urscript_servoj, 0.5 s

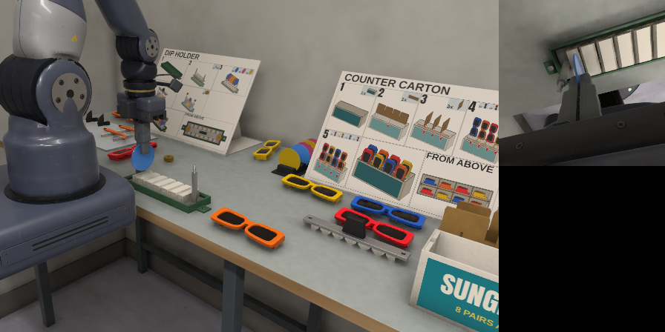R joints -10 14 132 0 33 9, 280 39 893, 1 0 -100, 2 -100 0, 1. Torso joints 498. Base. Camera -250 -661 1180, 75 56 -35, 62 -79 5
servoj([-0.1784, 0.2529, 2.3073, -0.0050, 0.5747, 0.1628])
rq_move(253)
set_torso([0.498])
set_base([0.000, 0.000, 0.0000])

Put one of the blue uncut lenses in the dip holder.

servoj([-0.1646, 0.3007, 2.3062, -0.0054, 0.5279, 0.1495])
rq_move(255)
